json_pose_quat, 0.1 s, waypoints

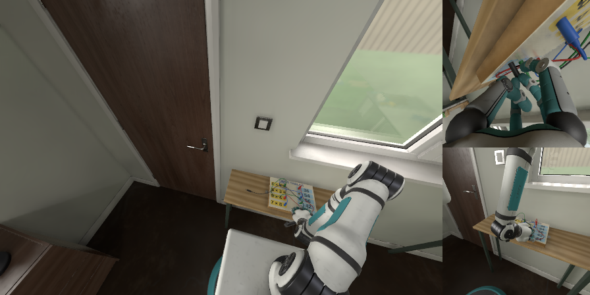R 468 -201 70, 76 -26 -59, 56 -20 81, 16, tips 0 28 100, 24 -8 146, 8 7 145, -7 7 145, -23 -8 146. Base. Camera 19 205 1016, 65 17 -74, 25 -97 0
{"arm": {"position": [0.468, -0.201, 0.070], "rotation": [0.367, 0.727, 0.516, 0.265], "gripper": 0.016, "thumb": [0.000, 0.028, 0.100], "index": [0.024, -0.008, 0.146], "middle": [0.008, 0.007, 0.145], "ring": [-0.007, 0.007, 0.145], "little": [-0.023, -0.008, 0.146]}, "base": [0.000, 0.000, 0.000]}

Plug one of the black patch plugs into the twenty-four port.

{"arm": {"rotation": [0.368, 0.726, 0.517, 0.265], "gripper": 0.020, "thumb": [0.000, 0.027, 0.099], "middle": [0.012, 0.013, 0.145], "ring": [-0.011, 0.013, 0.145]}, "base": [0.000, 0.000, 0.001]}
